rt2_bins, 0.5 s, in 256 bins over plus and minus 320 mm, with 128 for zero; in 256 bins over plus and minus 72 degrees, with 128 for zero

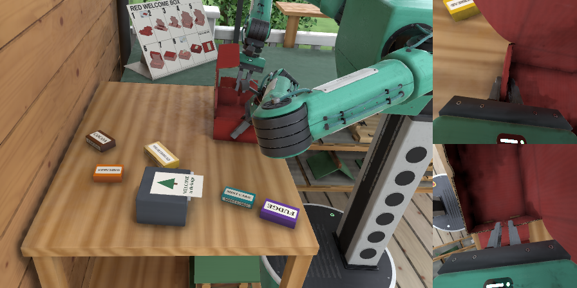R 437 -166 74, 18 22 -96, 98 -5 17, 16. L 464 72 31, 57 -2 -82, -4 -100 0, 17. Base. Camera 571 1011 605, -5 -83 -55, -100 0 8

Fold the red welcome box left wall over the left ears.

0 128 128 128 128 128 128 215 128 129 127 128 128 128 239 128 128 128
